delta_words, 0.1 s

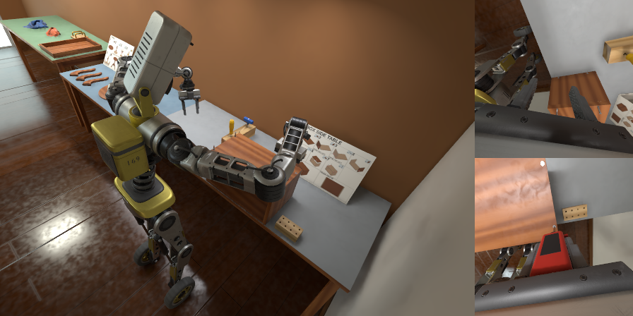R 263 683 728, 1 100 1, 79 0 -62, 42. L -188 739 1189, 13 94 -32, 93 0 36, 60. Base. Camera 1780, 6 66 75, 100 -9 0

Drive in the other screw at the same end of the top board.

R up 3 near 1 tipaway 0 close 10 L right 1 B500500500
